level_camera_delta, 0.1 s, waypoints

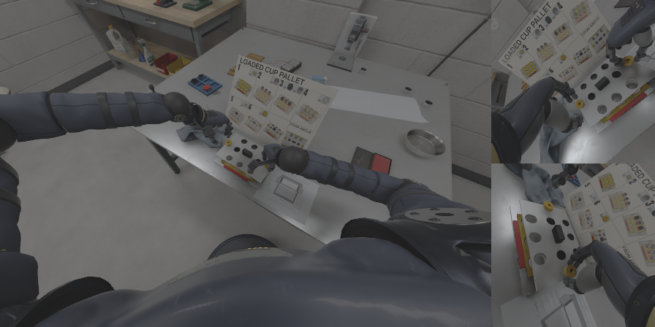R 89 552 327, 0 100 1, -19 -1 98, 25, tips 16 26 124, 23 66 125, 6 66 125, -10 43 56, -22 42 51. L -90 477 399, 0 100 0, -71 1 -71, 37, tips 15 -21 124, 24 -73 126, 6 -73 125, -10 -40 66, -21 -39 60. Base. Camera 1356, 0 86 51, 100 0 0

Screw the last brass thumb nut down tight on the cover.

R501500500500471500501t500500500i500502500m500501500r500500500l501499501 L500500500499500500499t501501500i500500500m499500500r500500499l500500500 B500500500
